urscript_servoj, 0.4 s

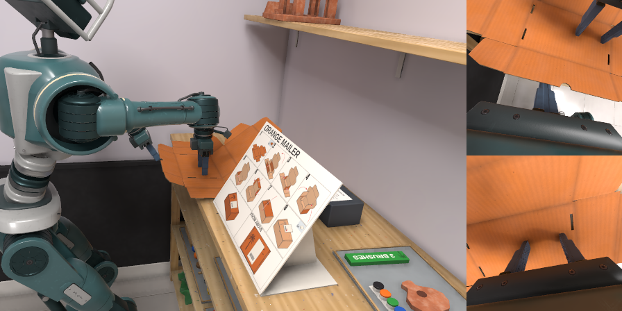R joints 87 -1 -107 64 94 -73 80, 506 45 840, 2 0 -100, -27 -96 0, 60. L joints 55 61 -84 138 31 -72 68, 381 175 851, 52 -14 -84, -25 -97 1, 0. Torso joints 374. Base. Camera -115 -1083 1408, 51 77 -37, 85 -53 8
servoj([1.5250, -0.0121, -1.8646, 1.1173, 1.6371, -1.2798, 1.3986]) # right
rq_move(117) # right
servoj([0.9653, 1.0696, -1.4580, 2.4077, 0.5479, -1.2499, 1.1876]) # left
rq_move(255) # left
set_torso([0.374])
set_base([0.000, 0.000, 0.0000])

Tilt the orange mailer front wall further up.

servoj([1.5181, -0.0112, -1.8701, 1.1213, 1.6339, -1.2744, 1.3997]) # right
servoj([1.1050, 1.0331, -1.3566, 2.2627, 0.9481, -1.2205, 0.9863]) # left
